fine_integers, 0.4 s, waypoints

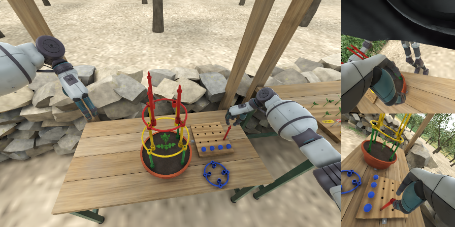R 736 -363 221, -1 0 -100, 20 98 0, 7, tips 21 38 153, 23 78 155, 9 54 92. L 546 393 483, -2 -1 -100, 60 80 -2, 56, tips 22 -19 153, 33 -96 154, 9 -96 154. Head 3 46. Camera 136 4 909, 70 4 -72, 5 -100 0
73625,-36327,22100,-3096,-31200,-19,719,2135,3843,15316,2345,7780,15485,895,5424,9248,54580,39307,48263,-9810,-29703,262,5633,2177,-1942,15297,3338,-9617,15450,891,-9613,15434,509,8005

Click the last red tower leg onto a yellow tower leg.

73717,-36287,19568,-3097,-31199,-18,742,2123,3793,15315,2390,7754,15506,894,5423,9200,54592,39304,48238,-9808,-29700,263,5613,2182,-1953,15299,3333,-9611,15453,893,-9647,15433,515,8012
